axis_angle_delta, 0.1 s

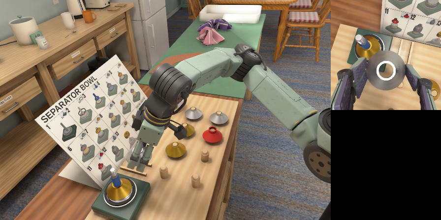R 702 171 163, 40 11 -91, 26 -97 0, 69. Base. Camera 418 532 648, 37 -70 -61, -91 -40 -9

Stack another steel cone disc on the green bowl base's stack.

position: 2.5 3.8 1.0; rotation: -0.08 -0.42 0.91 0.5; gripper: 6.1
